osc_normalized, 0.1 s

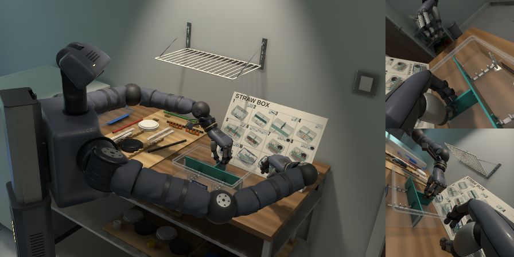R 657 -227 916, 9 49 -87, 14 86 50, 26, tips 15 26 124, 24 67 125, 6 67 125, -10 40 66, -22 39 59. L 610 1 861, 5 -8 -100, -42 90 -9, 4, tips 15 -35 124, 24 -54 125, 6 -54 126, -10 -43 56, -22 -42 51. Base. Camera -247 -1222 1705, 46 78 -43, 87 -48 6

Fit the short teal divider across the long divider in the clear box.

[0.000, 0.000, 0.000, 0.000, 0.000, 0.000, 0.45, 0.000, 0.000, 0.000, 0.000, 0.000, 0.000, 0.000, 0.000, 0.000, 0.000, 0.000, 0.000, 0.000, 0.000, 0.000, 0.000, 0.000, 0.000, 0.000, 0.000, 0.000, 0.62, 0.000, 0.042, 0.000, -0.001, -0.047, -0.001, -0.006, -0.060, -0.002, 0.001, 0.001, 0.019, 0.004, 0.013, 0.013, 0.000, 0.000, 0.000]
